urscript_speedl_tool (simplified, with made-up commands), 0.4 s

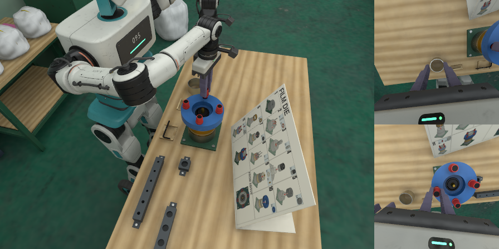R 54 631 650, -1 100 0, -50 0 -87, 22. L 67 636 845, 0 100 0, -25 0 -97, 46. Base. Camera 824, -2 79 61, 100 3 0

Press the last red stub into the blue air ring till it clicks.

right: speedl(in_tool([0.000, 0.000, 0.028, 0.00, 0.02, 0.00]), a=5)
right: rq_move(255)
left: speedl(in_tool([0.000, 0.000, 0.000, 0.00, 0.00, 0.00]), a=5)
left: rq_move(164)
set_base([0.000, 0.000, 0.000])
